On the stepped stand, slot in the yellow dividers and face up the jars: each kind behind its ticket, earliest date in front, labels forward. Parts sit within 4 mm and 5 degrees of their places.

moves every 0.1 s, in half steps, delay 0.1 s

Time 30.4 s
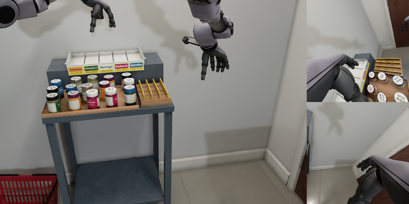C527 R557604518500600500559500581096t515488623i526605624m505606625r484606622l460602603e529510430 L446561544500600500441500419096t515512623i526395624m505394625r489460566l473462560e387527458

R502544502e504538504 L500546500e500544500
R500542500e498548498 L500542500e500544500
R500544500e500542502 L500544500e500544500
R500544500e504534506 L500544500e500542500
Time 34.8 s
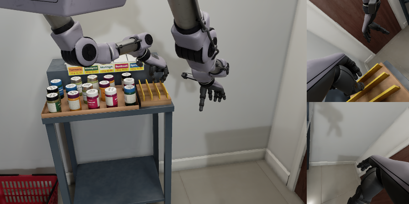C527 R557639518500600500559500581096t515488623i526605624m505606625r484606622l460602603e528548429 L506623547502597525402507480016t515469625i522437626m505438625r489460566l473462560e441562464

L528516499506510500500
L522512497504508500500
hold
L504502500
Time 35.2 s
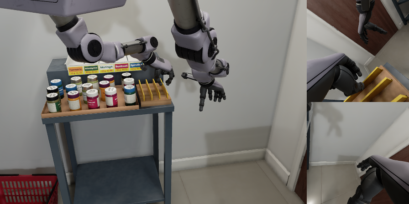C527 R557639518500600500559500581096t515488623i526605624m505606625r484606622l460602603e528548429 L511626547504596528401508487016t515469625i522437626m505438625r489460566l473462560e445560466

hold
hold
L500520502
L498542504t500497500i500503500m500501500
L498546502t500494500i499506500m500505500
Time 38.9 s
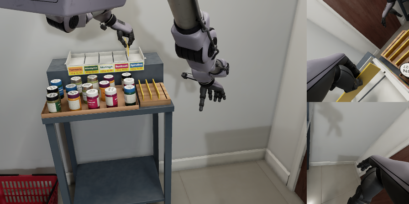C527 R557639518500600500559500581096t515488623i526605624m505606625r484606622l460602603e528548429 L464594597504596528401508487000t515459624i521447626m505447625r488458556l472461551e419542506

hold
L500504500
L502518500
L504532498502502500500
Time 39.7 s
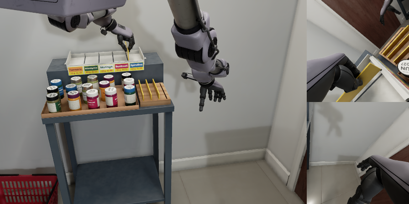C527 R557639518500600500559500581096t515488623i526605624m505606625r484606622l460602603e528548429 L465599597504596529401508488000t515459624i521447626m505447625r488457556l472460551e420542506

L500512498
L498512496
L498508496
hold
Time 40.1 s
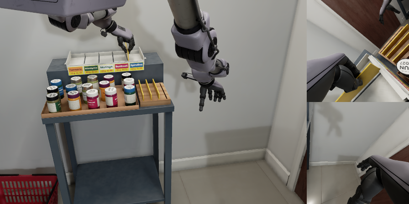C527 R557639518500600500559500581096t515488623i526605624m505606625r484606622l460602603e528548429 L465601597504595530401508488000t515459624i521447626m505447625r488457556l472460551e421542506

hold
L498516496
L498528494
L498532492
L496530492
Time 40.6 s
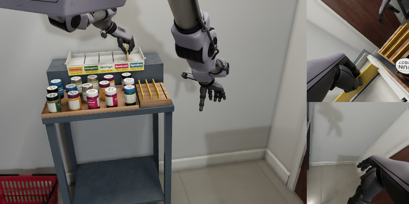C527 R557639518500600500559500581096t515488623i526605624m505606625r484606622l460602603e528548429 L465603597505595530401509488000t514459624i521447626m505447624r488457556l472460551e421542505

L496530488
L495528486
hold
hold
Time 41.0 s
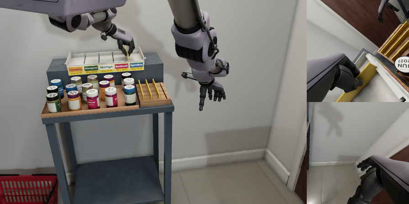C527 R557638519500600500559500581096t515488623i526605624m505606625r484606622l460602603e528548429 L465605597505595531401509488000t514459624i521447626m505447624r488457556l472460551e421542505

L498520490
L498516494t505469484i498519491m500514492
L500510496t501489496i499507498m500505498
L500506498t500501500i500499500m500499500
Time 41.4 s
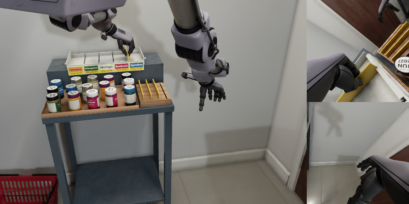C527 R557639518500600500559500581096t515488623i526605624m505606625r484606622l460602603e528548429 L465605597505595530401509488000t514460624i521447626m505447624r488457556l472460551e421542506

L500504500498500500500
L500502500
L500494500t500500499i500499500m500499500
L500486500t500502500i500497500m500497500
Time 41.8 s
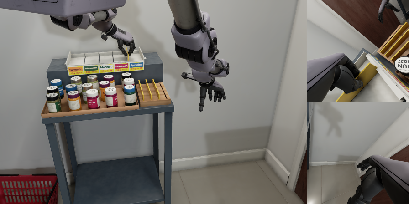C527 R557639518500600500559500581096t515488623i526605624m505606625r484606622l460602603e528548429 L465605597505596529401509488002t514462624i521445626m505445625r488457556l472460551e422541507

L500470502t501506500i501492499m500493500r500501503l500501502
L502460498t501508500i501492499m500493500r500501505l500501504
L513460481t501505500i501495499m500496500r500501505l500501504
L531472463t500501500r500501505l500501505
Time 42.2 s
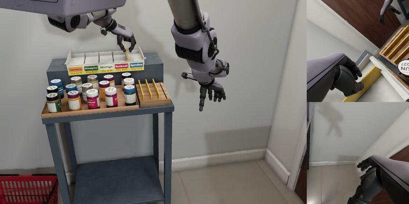C527 R557639518500600500559500581096t515488623i526605624m505606625r484606622l460602603e528548429 L465598597505595529401508488015t515469624i522438625m505438625r488458560l472461554e420542506

L548488444r500501505l500501504
L557504432498500502500r500501504l500501503
L563522423l500501502
L565536419
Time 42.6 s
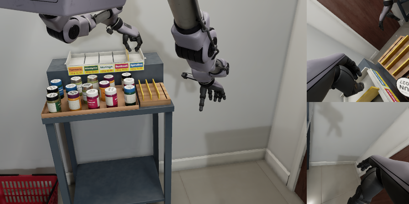C527 R557639518500600500559500581096t515488623i526605624m505606625r484606622l460602603e528548429 L475597585504596529401508488016t515468624i522437625m505438625r489459565l473462558e421550497

L565550415
L563560417500498500500
L561566423
L559570426
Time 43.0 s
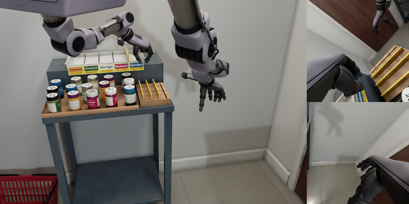C527 R557639518500600500559500581096t515488623i526605624m505606625r484606622l460602603e528548429 L488607568503596529401507487016t515468624i522437625m505438625r489460566l473462559e428558483

L551568432
L547566436
L540558446
L532546459500500498500
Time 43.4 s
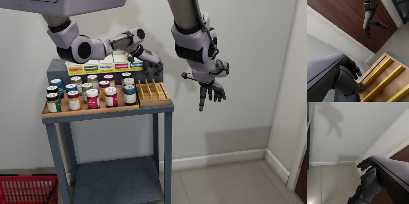C527 R557639518500600500559500581096t515488623i526605624m505606625r484606622l460602603e528548429 L499621554503596529401507487016t515468624i522437625m505438625r489460566l473462559e436562471

L519526477
L506510492
hold
hold
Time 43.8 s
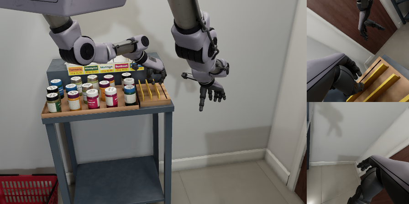C527 R557639518500600500559500581096t515488623i526605624m505606625r484606622l460602603e528548429 L502626550504596529401508487016t515468624i522437625m505438625r489460566l473462559e439562467

L498522500
L496542500498500500500t500499500
L496546500t500496500i500504500m500504500
L498530500
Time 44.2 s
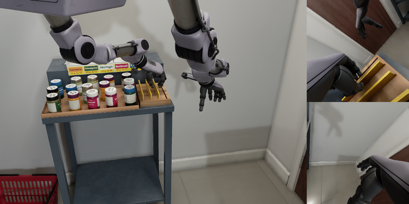C527 R557639518500600500559500581096t515488623i526605624m505606625r484606622l460602603e528548429 L501631550504596528401508487015t515468624i522437625m505438625r489460566l473462559e439561469

L500516500t500496500i500504500
Lt500496500i500504500m500504500
Li500504500
Lt500496500i500504500m500504500
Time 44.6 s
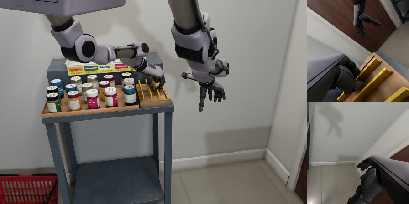C527 R557639518500600500559500581096t515488623i526605624m505606625r484606622l460602603e528548429 L501634550504596528401508487005t515463624i521443625m505443625r489460566l473462559e439561470

Lt500496500i500504500m500504500
Lt500501500i500505500m500502500
L500488500t502486494i499507497m500506496r500500499l500500499
L500472500t504470485i499513493m500512492r500500497l500500497
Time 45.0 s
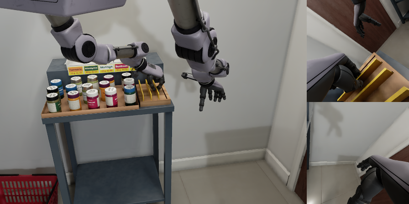C527 R557639518500600500559500581096t515488623i526605624m505606625r484606622l460602603e528548429 L501634550504596528401508487002t514463625i521446626m505446625r489460566l473462559e439561470

L500452500t507459476i499519489m500517489
L500438500t506462478r500500497
L498420504r500500497l500500498
L496410510500504500500m500518490l500500498
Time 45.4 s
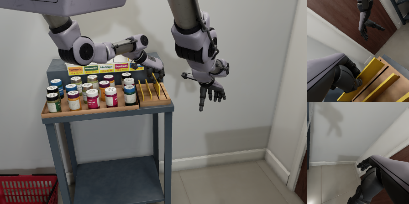C527 R557639518500600500559500581096t515488623i526605624m505606625r484606622l460602603e528548429 L501623550504596528401508487000t514459623i521446625m505446624r489460562l473462556e438562467

L491398520500506500500r500500497l500500498
L483394531500506500500l500499498
L470400543500506502500t507464478m500518489r500499497l500499498
L458410554500506500500
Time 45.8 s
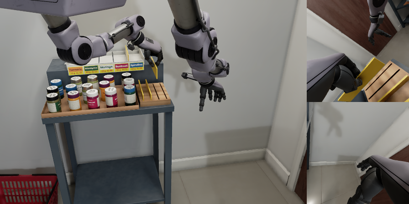C527 R557639518500600500559500581096t515488623i526605624m505606625r484606622l460602603e528548429 L499603555505596528401508490000t514459623i521446625m505446624r488459559l473462554e436562469

L443426566r500499498l500499498
L429442571
L419460573498498500500
L413476572t507464479i498520490r500499499l500499499
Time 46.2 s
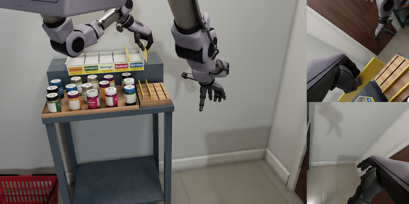C527 R557639518500600500559500581096t515488623i526605624m505606625r484606622l460602603e528548429 L486589568506596528401508492000t514458623i521446625m505446624r488458556l472461552e427559482

L407490572500496500500
L405502570500494500500
L405512570500494500500
L409520568500494500500
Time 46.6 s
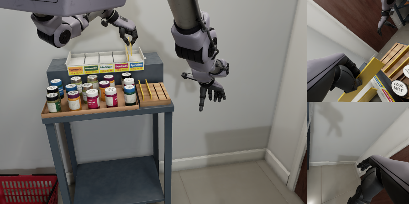C527 R557639518500600500559500581096t515488623i526605624m505606625r484606622l460602603e528548429 L467587582505596527401508489000t514458623i521446625m505446624r488457556l472460551e413553494

L414528562
L422532557502496500500
L438530547
L451526536
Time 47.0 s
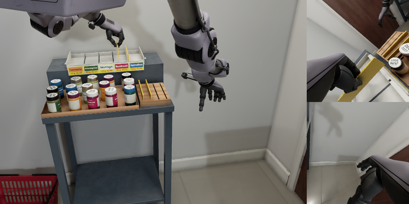C527 R557639518500600500559500581096t515488623i526605624m505606625r484606622l460602603e528548429 L450593595504596528401508486000t514458623i521446625m505446624r488457556l472460551e406545502

L473514519500498502500
L488506506
hold
hold
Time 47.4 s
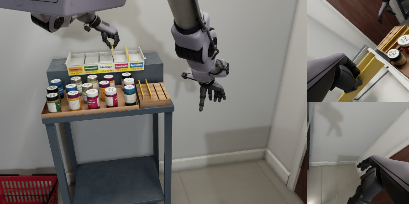C527 R557639518500600500559500581096t515488623i526605624m505606625r484606622l460602603e528548429 L445596598503596528401508485000t514458623i521446625m505446624r488457556l472460551e405541506

L500510500504504498500
L500518498506506496500
L500518498
L500512498502502498500
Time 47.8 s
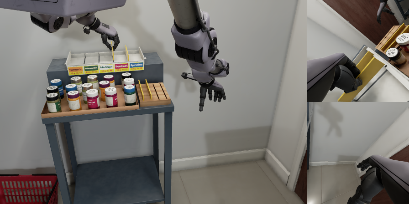C527 R557639518500600500559500581096t515488623i526605624m505606625r484606622l460602603e528548429 L445598598505595530401509488000t514458623i521446625m505446624r488457556l472460551e405542505

L502510500
L500510500
L500510500
L500510498
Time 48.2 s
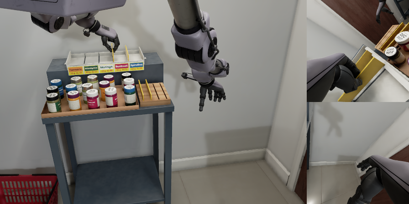C527 R557639518500600500559500581096t515488623i526605624m505606625r484606622l460602603e528548429 L445600598506595530401510488000t514458623i521446625m505446624r488457556l472460551e405542505

L498510496
hold
hold
L500508496
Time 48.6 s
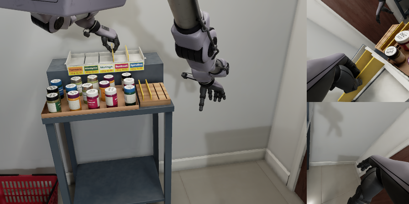C527 R557639518500600500559500581096t515488623i526605624m505606625r484606622l460602603e528548429 L445601598506595531401510488000t514458623i521446625m505446624r488457556l472460551e405542505

L500510496
L500520494
L498532492
L498538488t508465479i498521489
L497540486
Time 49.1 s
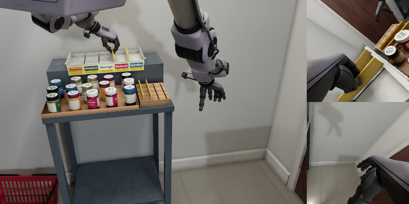C527 R557638518500600500559500581096t515488623i526605624m505606625r484606622l460602603e528548429 L445602598507595531401511489000t514458623i521446625m505446624r488457556l472460551e406542505

L495538486t507464478i498520490
L495538482
hold
L497532482
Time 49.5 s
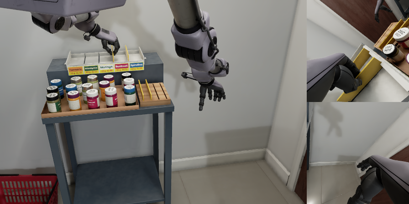C527 R557638519500600500559500581096t515488623i526605624m505606625r484606622l460602603e528548429 L445604598507594532401511489000t514458623i521446625m505446624r488457556l472460551e406543505

hold
hold
L499522486
L500516492t505472485i499515493m500514492
